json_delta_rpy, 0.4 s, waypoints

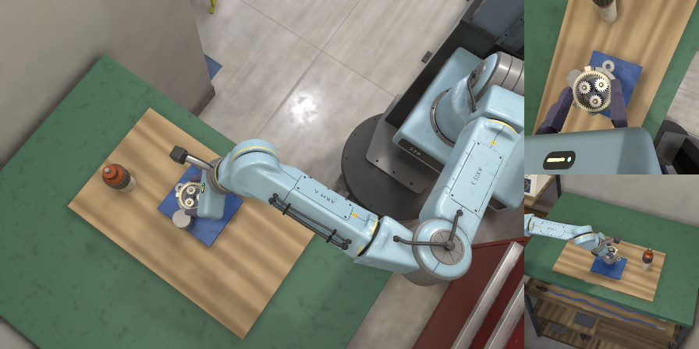R 586 -396 133, 34 -55 -76, -86 -52 -1, 57. Base. Camera 660 -175 975, -19 -14 -97, -59 81 0

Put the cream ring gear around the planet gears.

{"arm": {"position": {"x": -0.1, "y": 0.1, "z": -6.5}, "rotation": {"roll": 0.3, "pitch": 0.2, "yaw": 0.0}, "grip": 1.00}, "base": {"forward": -0.6, "left": -0.1, "turn_left": 0.0}}
